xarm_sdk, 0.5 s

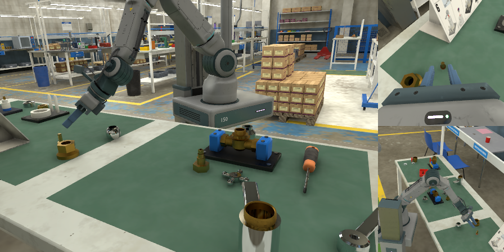R 62 -604 75, -33 -68 -66, -90 44 0, 34. Base. Camera 964 -731 325, -80 51 -32, 54 84 -4
arm.set_servo_cartesian([61.8, -604.1, 74.7, -179.9, -48.9, -116.2])
arm.set_gripper_position(259)
base.move(0.0, 0.0, 0.0)

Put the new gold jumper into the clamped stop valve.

arm.set_servo_cartesian([50.9, -615.9, 66.4, -179.5, -49.5, -116.9])
base.move(-0.2, 0.0, 0.0)
